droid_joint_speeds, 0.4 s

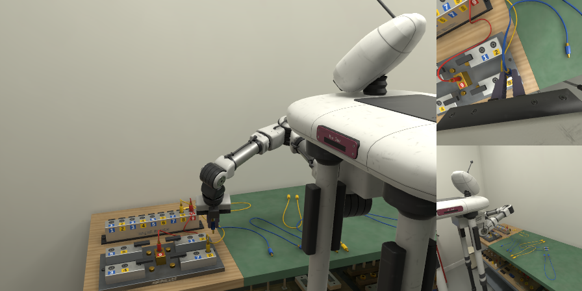R joints 4 108 -94 125 86 -90 132, 521 321 152, 36 -7 -93, -18 -98 0, 13. Torso joints 668. Base. Camera -588 589 774, 93 -24 -29, -26 -96 -2

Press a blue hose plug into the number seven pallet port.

[-0.73, 0.05, -0.41, -0.30, -0.28, -0.35, 0.51, 1.00, -0.001, 0.000, 0.000, 0.000]
